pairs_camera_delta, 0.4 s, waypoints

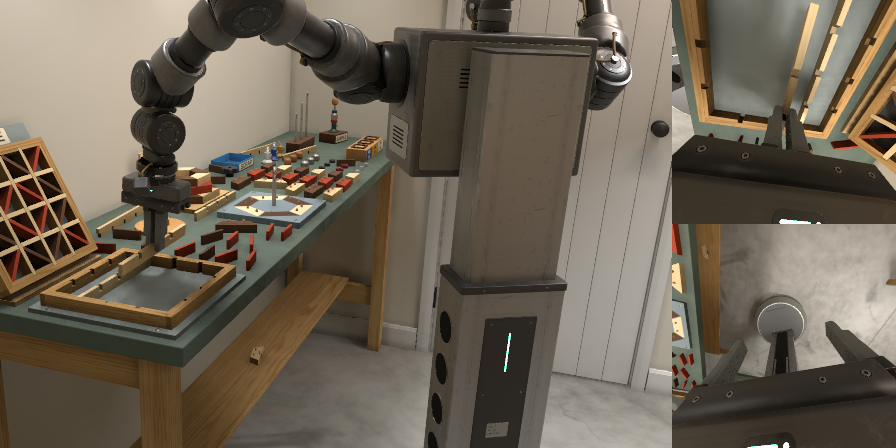R 349 -321 1723, -5 95 30, 98 -2 21, 110. L -326 34 1249, -11 93 35, -95 -20 23, 7. Base. Camera 505, 5 -95 -30

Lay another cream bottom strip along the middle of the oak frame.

R: position x=+0 y=+0 z=+0 | L: position x=-8 y=+28 z=-45 rotation rx=-1.2 ry=+1.8 rz=-3.9 grip=-7 | base forward=+0 left=+0 turn_left=+0.0
